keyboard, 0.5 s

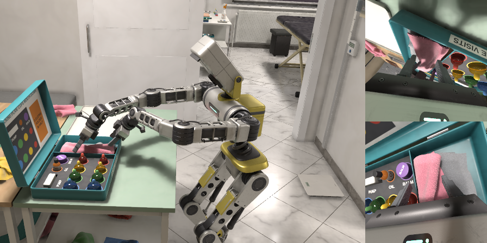R -457 888 1519, -54 82 -16, -1 19 98, 76. L -297 851 1535, -62 76 19, 0 24 -97, 50. Base. Camera 955, 2 43 90, 100 -5 0

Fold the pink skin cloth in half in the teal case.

R> d1 f1 w1 i3 j2 x3
